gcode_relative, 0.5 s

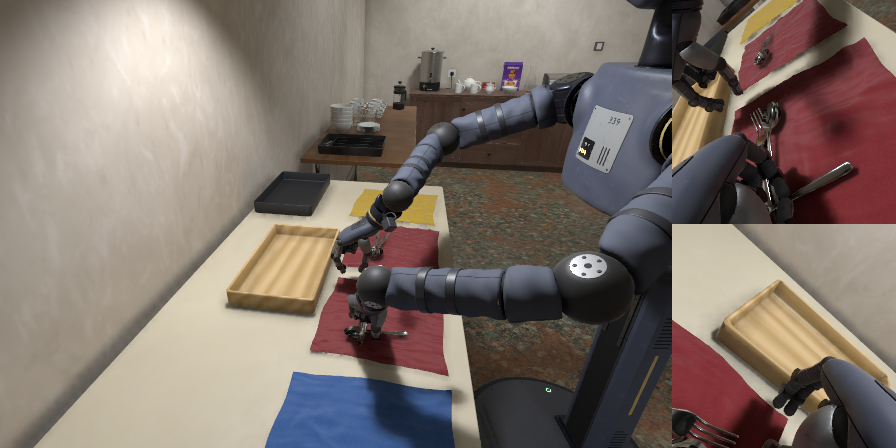R 624 -52 862, 0 0 -100, 99 -11 0, 30, tips 15 24 124, 23 69 125, 7 70 125, -10 41 66, -21 39 59. L 583 136 815, 0 0 -100, -7 100 0, 0, tips 18 -36 107, 19 -52 108, 6 -45 64, -10 -42 57, -22 -41 52. Base. Camera 654 808 1409, 1 -90 -44, -100 -1 -1

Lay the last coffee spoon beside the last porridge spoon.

T1 G91 G1 X0.0 Y0.0 Z0.0 A0.0 B0.0 C0.0 S30.9
T2 G91 G1 X-0.1 Y0.1 Z13.0 A0.0 B0.0 C0.0 S0.6
